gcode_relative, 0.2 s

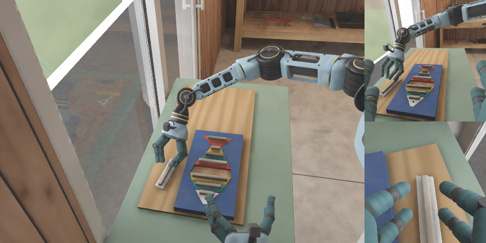R 648 -247 79, 38 60 -71, 84 -54 0, 32, tips 19 -24 131, 19 24 131, -19 24 131, -19 -24 131. L 489 83 276, -8 -99 -7, -99 9 -8, 112, tips 19 66 131, 19 -66 131, -19 -66 131, -19 66 131. Base. Camera 612 470 866, -3 -76 -65, -100 8 -5

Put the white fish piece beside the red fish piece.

T1 G91 G1 X2.0 Y-0.1 Z-3.5 A0.1 B0.0 C1.3 S31.9
T2 G91 G1 X0.1 Y0.3 Z-0.1
